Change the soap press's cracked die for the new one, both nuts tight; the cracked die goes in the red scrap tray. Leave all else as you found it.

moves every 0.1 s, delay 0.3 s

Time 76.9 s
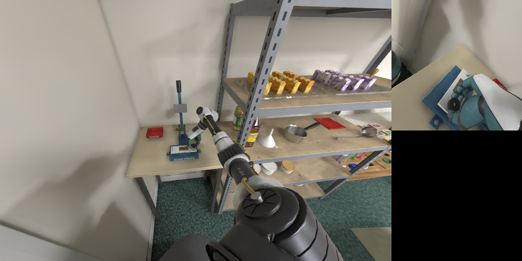C539 R498654399499600499406499465021t515527624i523564625m506563625r490542556l478542551e535604333 E456538

Rr500501500
R500498498m500496499
R500497498
R500495498
R500494498
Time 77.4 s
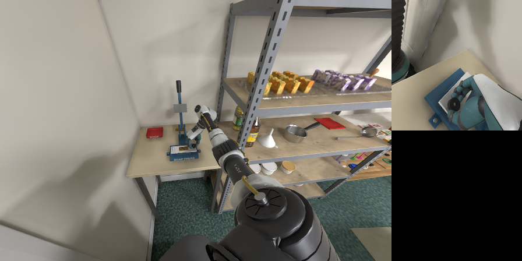C539 R498654399500600499409499458022t515527624i523564625m506563624r490543556l478542551e531601335 E456538

hold
hold
hold
R501495498
R501492498
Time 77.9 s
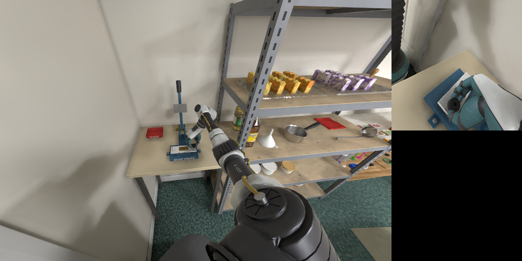C539 R498653399500600499409500458022t515526624i523564625m506563625r490543556l478542551e531601334 E456538

R500486498
R500481498500501500500
R501478498500504500500
R502478498500508500500
R503483500500516500500t500509498i500494499
R505488502500525500500
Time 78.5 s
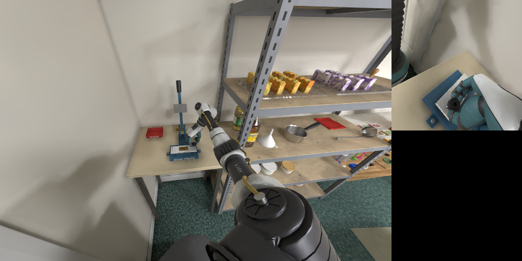C539 R498649399500600499409499458022t515526624i523564625m506563625r490543556l478542551e532601335 E456538

R506493503500531500500
R508495504500534500500
R509498504500534500500t501511497i499493498m500495498
R510500506500535500500t501510498i499494498m500496499
R511502507500535500500
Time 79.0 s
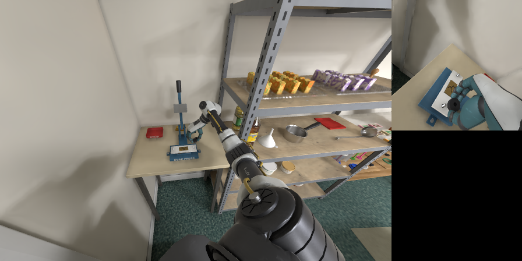C539 R500642400500600499401500489022t515526624i524564626m506563625r490543556l478542551e546604331 E456538

R513503509501535500500t501509498
R515505510501535500500
R516506511500535500500
R518509512500536500500t501511497m500496498
R519512514500535500500t501512497i499493498m500495498
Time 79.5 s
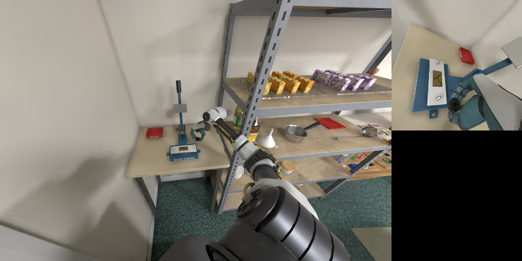C539 R505643404500600499412500547022t515526624i524563625m506563625r490543556l478542551e562605324 E456538

R522517515500535500500t501514497m500494498
R524521517500535500500i498492498
R524525517500532499500t502515496i498491498m499493498
R522528516500529499500
R517528512500521499500
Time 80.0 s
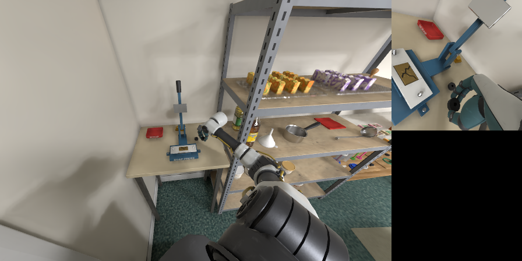C539 R514649411499600499455500589021t515527624i524563625m506563625r490543556l478542551e564610319 E456538

R511525507500514499500
R506517503
R502508500500502500500t502512497m500494498
R501502499t501510498i499493498m501496498
hold
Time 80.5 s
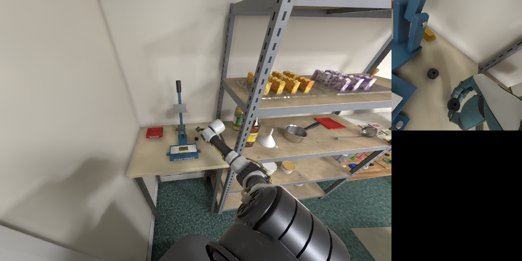C539 R524663419500600499496501600021t515527624i524564626m505562625r490543556l478542551e553617318 E456538

hold
Rt501513497i499492498m500495499
Rt502514496m499494498
Rt501507499i499496499m500497499
Rt500499500i499500500m500500499
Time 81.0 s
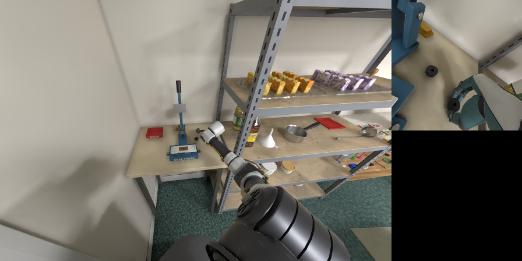C539 R525665419500600499498501600021t515526624i524563626m506562625r490543556l478542551e552617318 E456538

Rt500498500i500502500m500503500
Rt500496500i500504500m500504500
Rt500491500i500513499m500512500r500499502l500499501
Ri500514499r500498505l500500503
Rt500497500i499512499m500507500r500499504l500499504
Rt500501500i500502500r500497504l501497504
R499495499i500498500r500498504l501498504
R499491499i500497501l501499504
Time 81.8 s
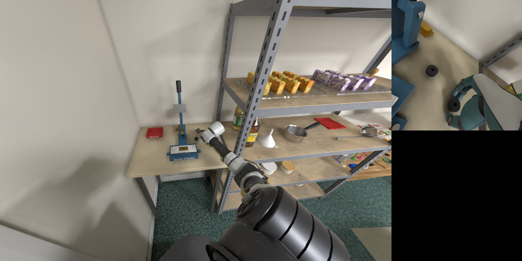C539 R525665419500600499498501600042t515517624i524575625m506573625r490542558l478541553e552618318 E456538

R497484498t500499500i500499500m500502500r500500502
R492477495r500500502
R482472490500499500500t500496500i500503500m500504500
R470471483500497500500r500501501
R459474477500496500500t500494500i500505500m500505500
